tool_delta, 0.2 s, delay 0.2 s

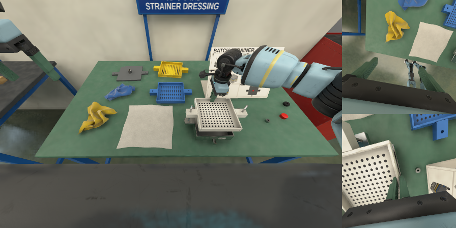R 219 445 419, -2 100 -1, 0 1 100, 6. L -387 197 273, 0 100 0, 100 0 0, 110. Base. Head 0 54. Camera 573, 0 81 58, 100 0 0

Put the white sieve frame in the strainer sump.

R500500506501500500494 L500500500 B500500500 E500500
